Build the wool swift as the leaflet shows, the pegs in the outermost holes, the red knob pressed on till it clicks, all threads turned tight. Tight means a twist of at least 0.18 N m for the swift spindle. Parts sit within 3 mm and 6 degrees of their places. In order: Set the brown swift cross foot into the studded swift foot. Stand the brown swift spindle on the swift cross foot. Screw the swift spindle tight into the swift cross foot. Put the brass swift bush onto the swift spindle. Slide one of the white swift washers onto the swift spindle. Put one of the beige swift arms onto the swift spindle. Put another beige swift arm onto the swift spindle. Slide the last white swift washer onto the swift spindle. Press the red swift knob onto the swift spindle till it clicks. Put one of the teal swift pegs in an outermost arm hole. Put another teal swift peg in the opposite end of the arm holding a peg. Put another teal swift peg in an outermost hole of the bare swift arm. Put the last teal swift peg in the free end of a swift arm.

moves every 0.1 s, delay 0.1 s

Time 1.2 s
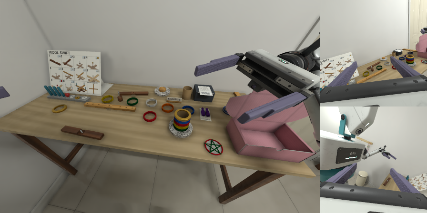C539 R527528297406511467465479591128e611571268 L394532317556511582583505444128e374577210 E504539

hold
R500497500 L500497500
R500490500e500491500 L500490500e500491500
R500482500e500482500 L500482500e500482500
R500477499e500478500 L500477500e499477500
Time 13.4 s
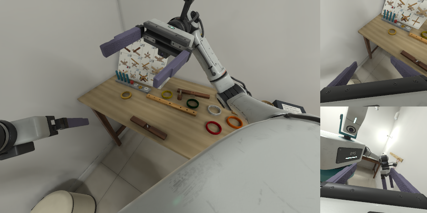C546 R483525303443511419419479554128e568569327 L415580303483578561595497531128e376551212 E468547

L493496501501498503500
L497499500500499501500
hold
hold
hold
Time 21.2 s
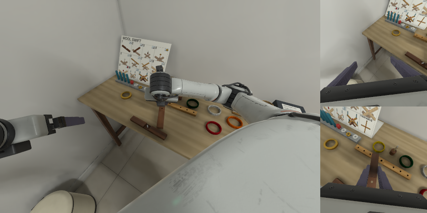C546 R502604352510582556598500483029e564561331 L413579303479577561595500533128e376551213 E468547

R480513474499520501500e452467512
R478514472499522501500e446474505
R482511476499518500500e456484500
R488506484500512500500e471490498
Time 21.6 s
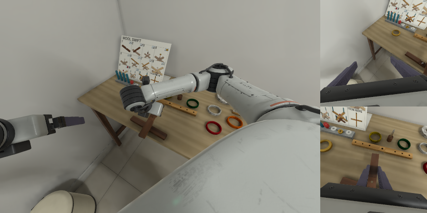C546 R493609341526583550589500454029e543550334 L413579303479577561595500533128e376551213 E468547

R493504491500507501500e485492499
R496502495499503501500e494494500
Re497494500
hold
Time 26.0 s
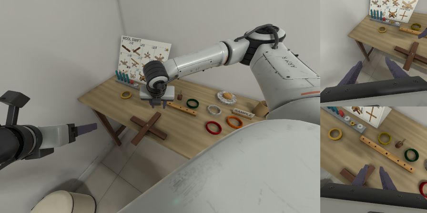C546 R501601350499593537600500503045e576527332 L431590307498576565600500503088e378557215 E468547

R525491529491473498500 L545526502501521500460e504512504
R526492529491472497500 L545526499501521499460
R528493530491470496500 L544526496501521499466
R530495532491469495500 L543525493501521499500
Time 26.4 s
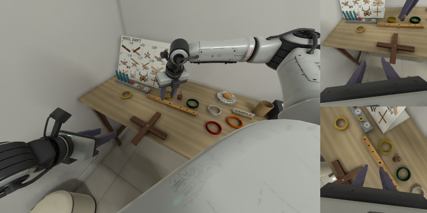C546 R513598363490597520590500544045e591528326 L451601306519575563596500472048e380563217 E468547

R532496534491468493500e501497499 L539523492501519500500
R533499534492467492500 L533520491500517500500
R531502532494468492500 L524514492500513499500
R528507528495472492500 L514509495500508499500
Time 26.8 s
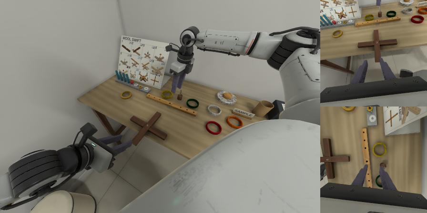C546 R527597377494600504559501581045e588528327 L465610303534574557586500449046e383568218 E468547

R520509520497481494500 L507505497
R511510512499490496500 L503503498500501500500
R505507505501496498500 L502501499500501500500
R502503502501498499500
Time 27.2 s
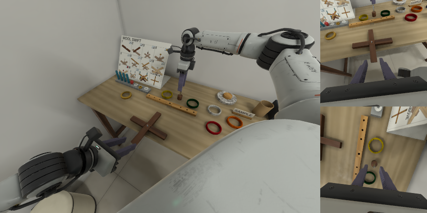C546 R533601383500600500543500590045e584529329 L467612302536574556584500445046e383568219 E468547

hold
hold
hold
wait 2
R500508500
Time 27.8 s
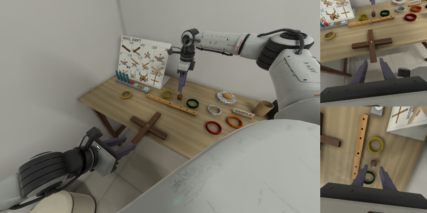C546 R533601384500600500542500591045e584529329 L467612302537574556584500445046e383568219 E468547

R500517500
R500524500
R500527501
R500529501
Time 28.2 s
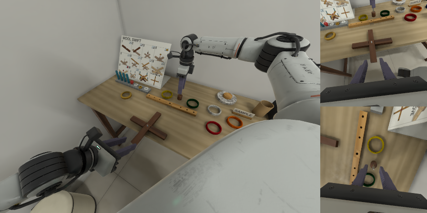C546 R533609383500600500542500591045e584532330 L467612302537574556584500445046e383568219 E468547

R500529500
R500522500
R500513500
R500507500
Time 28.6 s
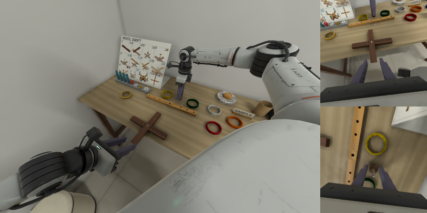C546 R533620384500600500542500591045e583536330 L467612302536574556584500445046e383568219 E468547

hold
R500501500
R500501500500500500478
hold
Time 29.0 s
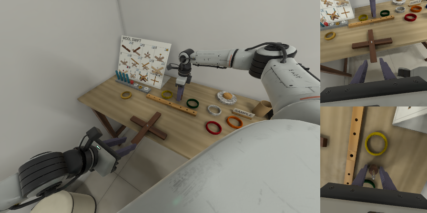C546 R533621384500600500542500591045e583536330 L467612302537574556584500445046e383568219 E468547

hold
hold
hold
hold
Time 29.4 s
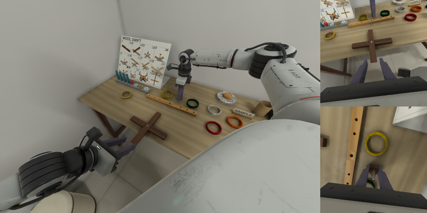C546 R533621384500600500542500591031e583536330 L467612302537574556584500445046e383568219 E468547

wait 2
R500495500500500500490
R500490500
R500483500e501490499
R498479498500497500500
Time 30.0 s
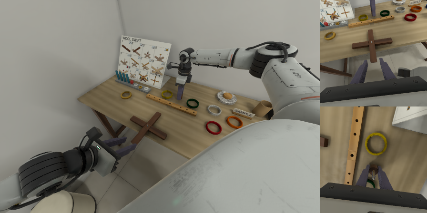C546 R533618384500600500542500591031e583534330 L467612302537574556584500445046e383569219 E468547

R490479489499483500500
R482483479499467500500
R476488472500455500500
R473492469500450500500
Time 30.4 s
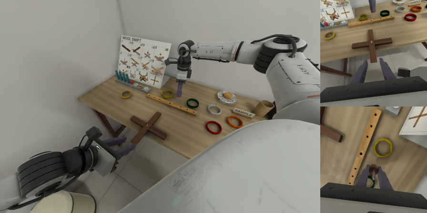C546 R528610377500600500509500600031e584531329 L467611302537574556584500445046e383568219 E468547

R472495468499449500500
R472497468499449500500e492496503
R472499468499448500500e489496504
R472500468499448500500e489499504
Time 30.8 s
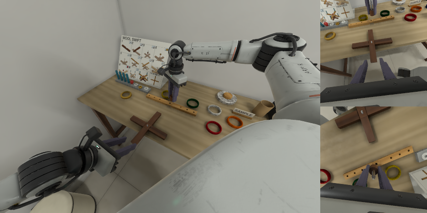C546 R515608363501600500436500577031e581530330 L467611302536574556584500445046e383568219 E468547

R472502467499448500500e486501505
R473502468500449500500e484499505
R472502468500449501500e482499505
R472503468499448501500e480500505
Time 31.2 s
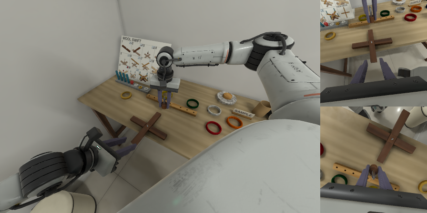C546 R503609349501600501400501508031e574530333 L467612302536574556584500445046e383569219 E468547

R472503468499448500500
R473504468500449500500
R474504470500452500500
R477504473499457500500
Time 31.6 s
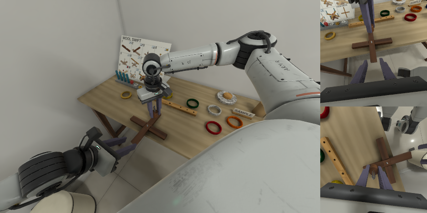C546 R491610335500600500424500435031e563531335 L467611302536574556584500445046e383568219 E468547

R483503480499468500500
R489502488500480501500
R494501494500489501500e494497500
R498500497500495500500
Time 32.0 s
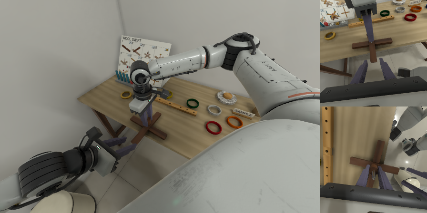C546 R484611328500600500457500410031e557531336 L467611302537574556584500445046e383568219 E468547

R499500499
R500500500500500500500
R500500500
hold
hold
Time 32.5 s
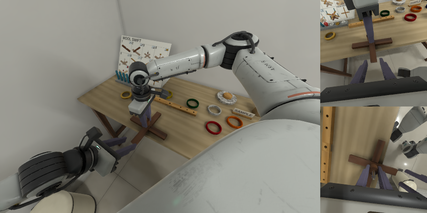C546 R483611327500600500460500408031e557531336 L467611302537574556584500445046e383568219 E468547

R501502500 L503505505
R501504500 L506511510
R501507500 L508514512
R501509500 L507514511
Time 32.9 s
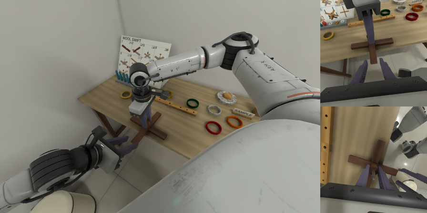C546 R484613327500600500460500408031e557531336 L469615305537574556584500445046e386571222 E468547

R500508500 L505512509
R500506501500500501500 L504509507
R500504500 L503505504
R500503500 L502503502
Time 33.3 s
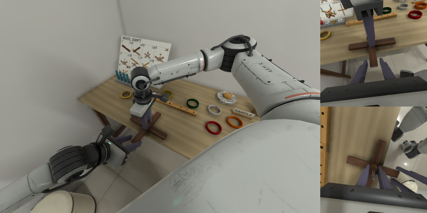C546 R484616327499600500460500408031e557533336 L471619309537574556584500445046e388574224 E468547

hold
hold
L499499500500500500476
hold
L500500500
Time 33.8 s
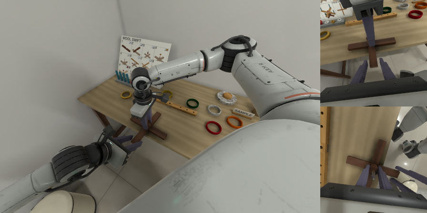C546 R484616327499600500460500408031e557533336 L471620309537574556584500445046e388574224 E468547

hold
hold
hold
hold
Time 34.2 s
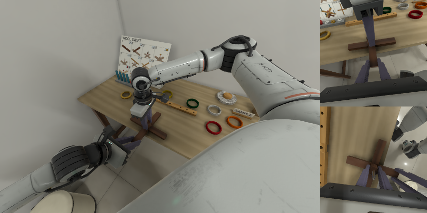C546 R484616327499600500460500408031e557533336 L472620309537574556584500445029e388574224 E468547

hold
R500502500500515500500 L500500501500500500492
R500502500500532500500
R499502500500544500500
R499502500500551500500
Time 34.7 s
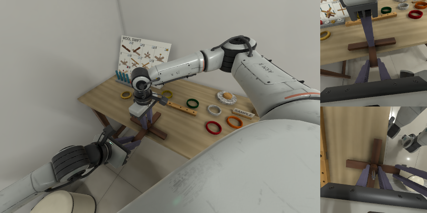C546 R484616327499600500433500425031e557533336 L472620309537574556584500445029e388574224 E468547

R500502500500554500500e499499500
R500502500500555500500 Le499497501
R500502500500555500500
R500502500500554500500
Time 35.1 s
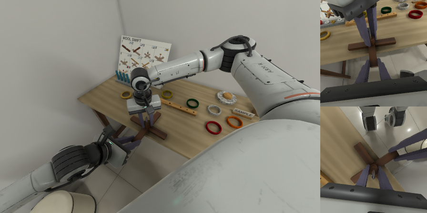C546 R484616327500600501400500496031e557533336 L472620309536575556584500445029e388573225 E468547

R500502500500554500500
R500502501500554500500
R500502501500555500500e499499500 L500500500
R500502501500555500500
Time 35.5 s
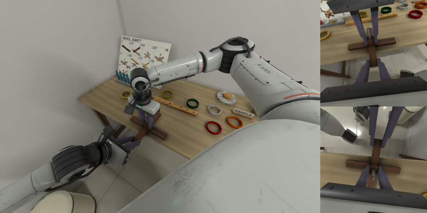C546 R484616327500600500428500570031e556534336 L472620309536575556584500445029e388573225 E468547

R501502500500554500500
R501502500500554500500
R501502500500555500500
R501502500500555500500e501500500
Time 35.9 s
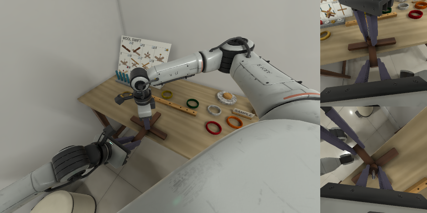C546 R484616327500600500502500600031e557534336 L472620309536575556584500445029e388573225 E468547

R501502500500554500500
R501502500500554500500
R501502500500555500500
R501502500500555500500e501500500
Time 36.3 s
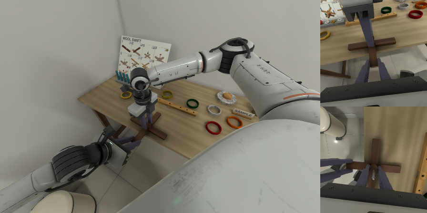C546 R484617328500600500574500567031e557535336 L472620309536575556584500445029e388573225 E468547

R501502499500554500500
R501502499500554500500
R501501499500554500500
R500501499500554500500e499498500 Le500500501
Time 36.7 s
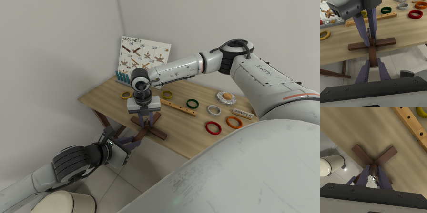C546 R484617328500600500600500492031e557535336 L472620309536574556584500445029e388573224 E468547

R500501499500554500500
R500500499500552500500
R500500499500545500500
R500500499500535500500
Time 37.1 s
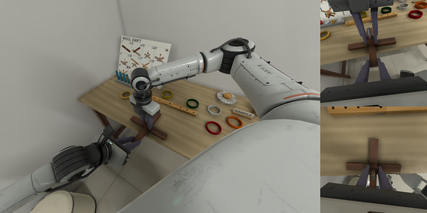C546 R484617327500600500565500424031e557535336 L472620309537575556584500445029e388573224 E468547

R500500499499519500500
R500500500499506500500
hold
hold
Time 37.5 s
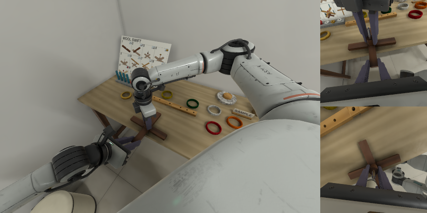C546 R484617327500600500544500410031e558535336 L472620309537575556584500445029e388573224 E468547

R500500500500500500510
hold
hold
hold
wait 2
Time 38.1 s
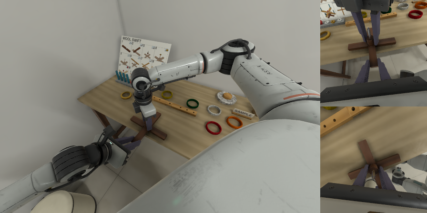C546 R484617327500600500544500410041e558535336 L472620309536575556584500445029e388573225 E468547

R500500500500490500500
R500500500500472500500
R500500500500457500500e499498500
R500500500500448500500
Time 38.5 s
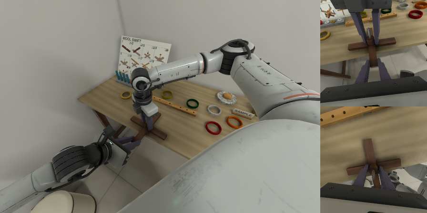C546 R484617327500600499574500433041e557535336 L472620309536575556584500445029e388573224 E468547

R500500500500445500500
R500500500500444500500
R500500500500444500500e499497500 Le500500501
R500500500500444500500
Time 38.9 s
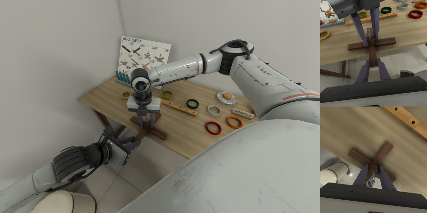C546 R484617327501600499599500510041e557535336 L472620309536575556584500445029e388573224 E468547

R500500500500444500500
R500500500500444500500
R500500500500444500500
R500500500500444500500e501499500
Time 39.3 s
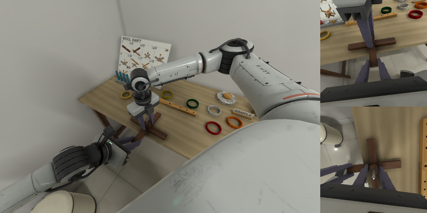C546 R484617327501600500558499582041e557535336 L472620309536575556584500445029e388573225 E468547

R500500500500444500500
R500500500500444500500
R500500500499444500500e501498500
R500500500499444500500
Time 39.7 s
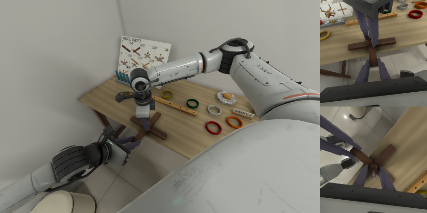C546 R484617327501600500477500597041e557534336 L472620309536575556584500445029e388573225 E468547

R499500500500444500500
R500500500500443500500
R500500500500443500500
R500500500500444500500e502498500
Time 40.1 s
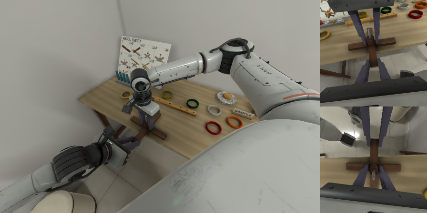C546 R484617327500600501411500546041e557535336 L472620309536575556584500445029e388573225 E468547

R500500500500444500500
R500500500500444500500
R500500500500444500500
R500500500500444500500e500498500
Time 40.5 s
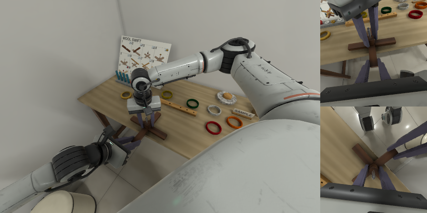C546 R484617327499600500407500464041e557534336 L472620309536575556584500445029e388573225 E468547

R500500500500444500500
R500500500500444500500
R500500500500450500500
R500500500500462500500
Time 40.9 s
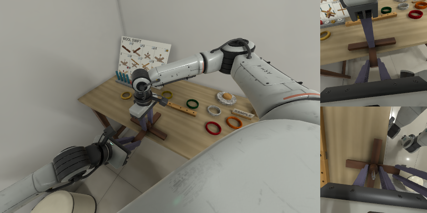C546 R484617327499600500462499407041e558535336 L472621309536574556584500445029e388573224 E468547

R500500500500476500460
R500500500500489500500
hold
hold
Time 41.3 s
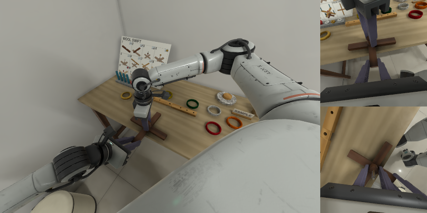C546 R484617327499600500484499401031e558535336 L472621309536575556584500445029e388573224 E468547

hold
hold
R500500500500509500500
R500500500500525500500e498497499
R500500500500540500500
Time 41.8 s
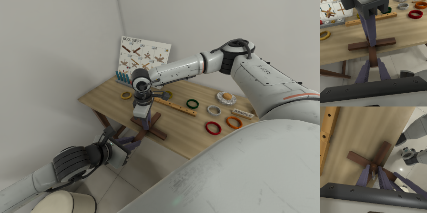C546 R484616327499600500467499406031e557533336 L471619309536574556584500445029e388573225 E468547

R500500500500550499500
R500500500500555500500
R500500500500556500500
R500500500500556500500
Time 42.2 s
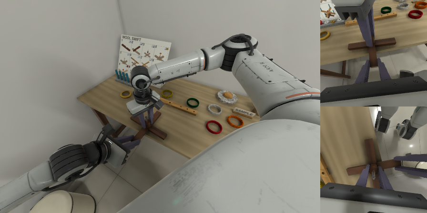C546 R484615327500600500409500458031e557532336 L472618309537575556584500445029e388572225 E468547

R500500500500556500500e497497500
R500500500500556500500
R500501500500556500500
R500501500500557500500
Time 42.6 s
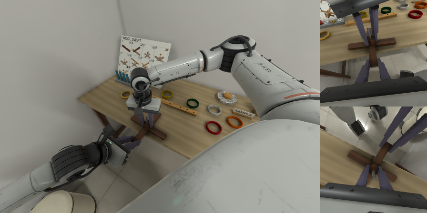C546 R484616327500600501408500540031e557533336 L472619309537574556584500445029e388573225 E468547

R500500500499557500500
R500500500500556500500
R500501500500556500500e499498500
R500500500500556500500
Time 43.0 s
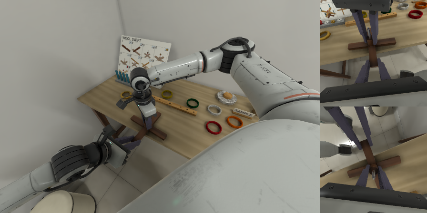C546 R484616327500600501470500595031e557534336 L472619309537575556584500445029e388573225 E468547

R500500500500556500500
R500500500500557500500
R500500500500557500500
R500501500500556500500e500498500
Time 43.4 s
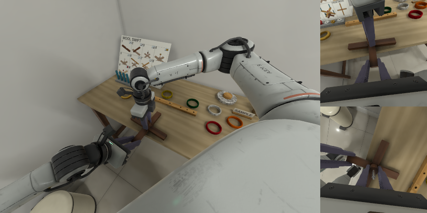C546 R484616328501600500552500585031e557534336 L472620309537575556584500445029e388573225 E468547

R501501500500556500500
R501501500500556500500
R500501500500556500500
R500501500500556500500
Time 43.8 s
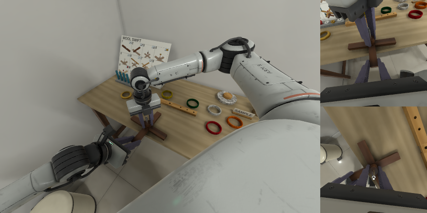C546 R484616328501600500599500517031e557534336 L472620309537575556584500445029e388573225 E468547

R500501499500557500500e501499500
R500501499500557500500
R500501499500556500500
R500501499500551500510
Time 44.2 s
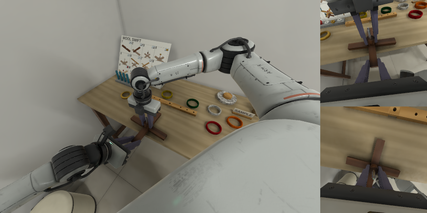C546 R484616328500600500577500437031e557534336 L472620309537575556584500445029e388573225 E468547

R500501499500542500500
R500501500500528500500
R500500500500513500500
R500499500
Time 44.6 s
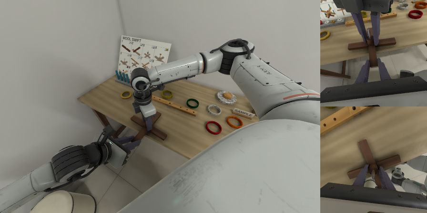C546 R484617327500600500543499410041e557535336 L472620309537575556584500445029e388573225 E468547

hold
hold
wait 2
R500500500500481500500e500496500
R500500500500461500500
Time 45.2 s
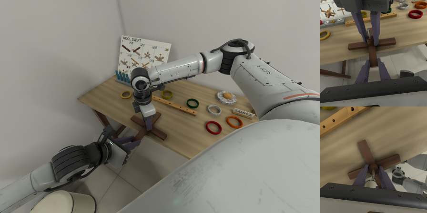C546 R484617327500600499553499415041e557535336 L472620309536575556584500445029e388573225 E468547

R500500500500450500500
R500501500500446500500
R500500500500444500500
R500500500500444500500e500497500
